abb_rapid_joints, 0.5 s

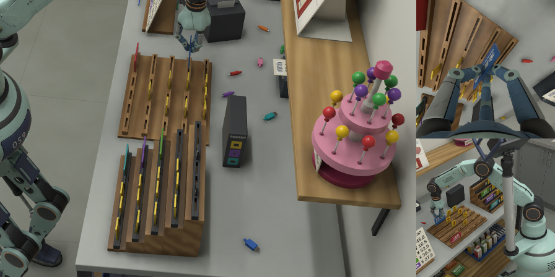R joints -45 40 78 -6 57 31, 407 424 948, 0 1 -100, 96 29 1, 0, tips 0 -10 146, 5 4 146, -5 4 146. Torso joints 274. Base. Camera 804 -989 2132, -14 67 -73, 94 32 11
MoveAbsJ [-45.2,39.6,77.7,-6.2,56.6,31.2], vmax, fine, tool0;
g_MoveTo 0.0;
Set_thumb [0.0,-9.5,146.3];
Set_index [5.0,4.0,145.9];
Set_middle [-4.9,4.1,145.9];
Set_torso [274.1];
Set_base [0.0,0.0,0.0];

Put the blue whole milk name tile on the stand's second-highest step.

MoveAbsJ [-36.2,25.1,94.9,-4.8,53.5,21.3], vmax, fine, tool0;
g_MoveTo 36.1;
Set_thumb [0.0,18.0,126.9];
Set_index [-25.0,-14.8,115.9];
Set_middle [26.7,-15.8,115.8];
